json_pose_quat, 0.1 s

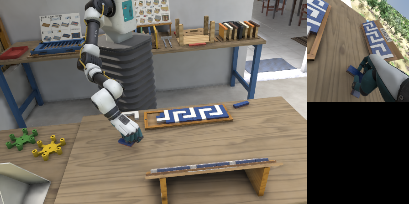R 497 -553 867, 0 0 -100, 99 14 0, 8, tips 18 30 107, 18 62 108, 7 45 63, -10 43 56, -22 41 51. Base. Camera 1066 -1110 1536, -53 67 -52, 81 58 -8
{"arm": {"position": [0.497, -0.553, 0.867], "rotation": [0.001, -0.656, -0.754, 0.001], "gripper": 0.008, "thumb": [0.018, 0.030, 0.107], "index": [0.018, 0.062, 0.108], "middle": [0.007, 0.045, 0.063], "ring": [-0.010, 0.043, 0.056], "little": [-0.022, 0.041, 0.051]}, "base": [0.000, 0.000, 0.000]}

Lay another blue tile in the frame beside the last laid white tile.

{"arm": {"position": [0.497, -0.541, 0.869], "rotation": [0.001, -0.682, -0.731, 0.000], "gripper": 0.000, "thumb": [0.018, 0.041, 0.101], "index": [0.020, 0.050, 0.101], "ring": [-0.010, 0.044, 0.055], "little": [-0.021, 0.041, 0.051]}}
